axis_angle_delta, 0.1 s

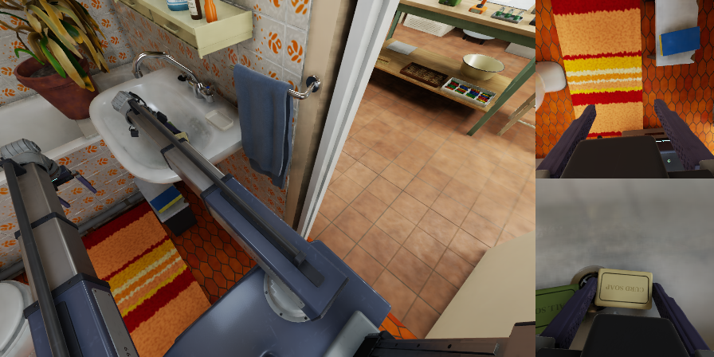R 783 -248 727, -19 -49 -85, -96 27 7, 74. L 793 170 692, 0 0 -100, 0 -100 0, 80. Camera 16 -50 1383, 44 -40 -80, -68 -74 0

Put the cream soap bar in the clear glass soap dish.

right position: -0.2 -0.4 0.8; rotation: -0.96 0.29 0.00 3.4; gripper: 6.5
left position: 0.0 0.0 0.0; rotation: -0.03 -0.99 0.10 0.1
